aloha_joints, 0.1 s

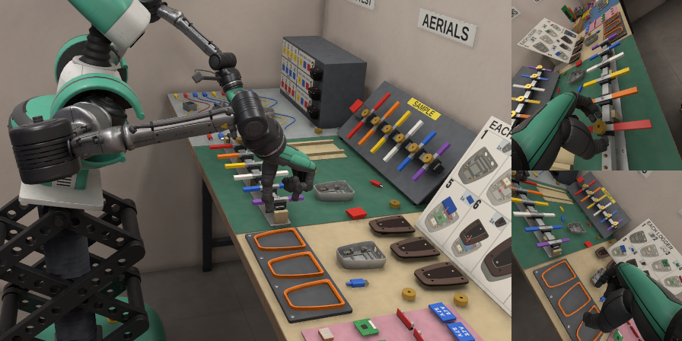R joints 78 116 -54 104 124 -68 -34, 397 -502 172, 0 0 -100, 91 42 0, 32, tips 15 14 125, 15 79 125, 7 44 74, -10 40 66, -21 39 59. L joints 149 42 -136 120 123 -29 -13, 465 52 74, 0 0 -100, -40 91 0, 35, tips 15 -22 124, 23 -72 125, 7 -71 125, -10 -39 65, -22 -40 59. Torso joints 157. Base. Camera 65 -1384 670, 27 86 -42, 96 -28 4
[2.603, 0.730, -2.369, 2.087, 2.140, -0.508, -0.229, 0.36, 0.015, -0.022, 0.124, 0.023, -0.072, 0.125, 0.007, -0.071, 0.125, -0.010, -0.039, 0.065, -0.022, -0.040, 0.059, 1.368, 2.019, -0.937, 1.824, 2.161, -1.189, -0.590, 0.34, 0.015, 0.014, 0.125, 0.015, 0.079, 0.125, 0.007, 0.044, 0.074, -0.010, 0.040, 0.066, -0.021, 0.039, 0.059, 0.157, 0.000, 0.000, 0.000]

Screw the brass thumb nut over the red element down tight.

[2.774, 0.584, -2.537, 2.156, 2.045, -0.341, 0.134, 0.36, 0.015, -0.021, 0.124, 0.023, -0.072, 0.125, 0.006, -0.071, 0.125, -0.010, -0.040, 0.066, -0.021, -0.039, 0.059, 1.367, 2.019, -0.941, 1.824, 2.161, -1.186, -0.592, 0.33, 0.016, 0.015, 0.124, 0.015, 0.079, 0.126, 0.007, 0.044, 0.074, -0.010, 0.040, 0.066, -0.021, 0.039, 0.059, 0.158, 0.000, 0.000, 0.000]
